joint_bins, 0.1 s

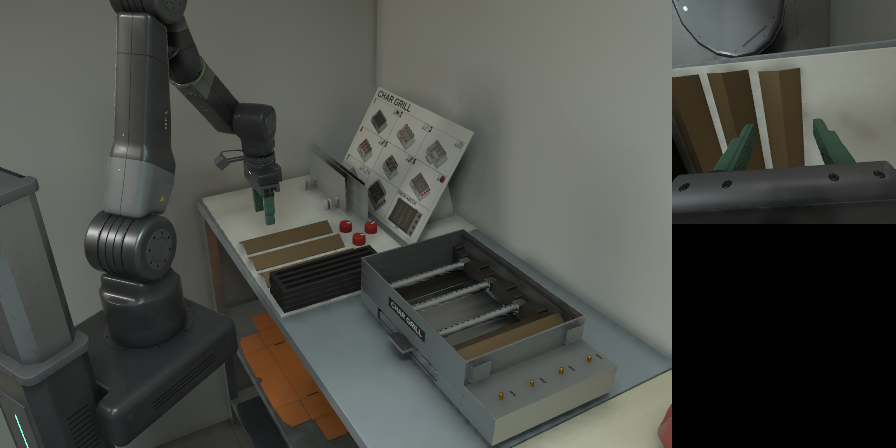R joints -13 29 107 0 44 44, 441 22 950, 0 0 -100, 51 86 0, 65. Torso joints 485. Base. Camera -492 -814 1603, 72 49 -48, 55 -83 -2

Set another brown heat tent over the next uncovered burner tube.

130 131 126 128 126 126 151 128 128 128 128
